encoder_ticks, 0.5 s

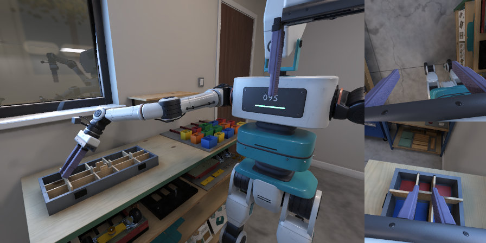R joints 86 7 97 53 -51 -64 -71, 688 -553 88, 67 -2 -75, -2 -100 0, 31. L joints 153 22 -124 79 -36 100 -136, 414 150 413, 0 0 -100, 0 -100 0, 128. Torso joints 384. Base. Camera 793 185 443, -70 -67 -26, -69 73 -2
3021,2129,3152,2654,1471,1319,1235,31,3783,2303,637,2949,1644,3187,499,128,384,0,0,2048

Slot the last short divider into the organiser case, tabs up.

3007,2136,3168,2643,1481,1335,1225,20,3783,2304,637,2952,1643,3185,500,128,385,0,0,2048
